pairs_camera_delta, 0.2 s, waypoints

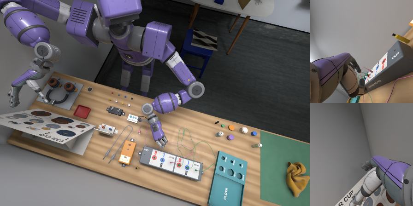R -516 -1 595, 4 96 29, -97 10 -22, 96, tips 15 -12 123, 21 106 124, 4 106 125, -13 107 122. L 53 237 841, 52 71 48, -7 -52 85, 12, tips 17 -28 107, 17 -66 108, 6 -44 74, -10 -41 66. Base. Camera 961, 5 -38 -92

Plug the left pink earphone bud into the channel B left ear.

R: position x=+0 y=+0 z=+0 | L: position x=-6 y=-16 z=+6 rotation rx=-1.6 ry=-9.3 rz=-2.7 grip=+1 thumb thumb_x=+0 thumb_y=+0 thumb_z=+0 index index_x=+0 index_y=+0 index_z=+0 middle middle_x=+0 middle_y=+0 middle_z=+0 ring ring_x=+0 ring_y=+0 ring_z=-1
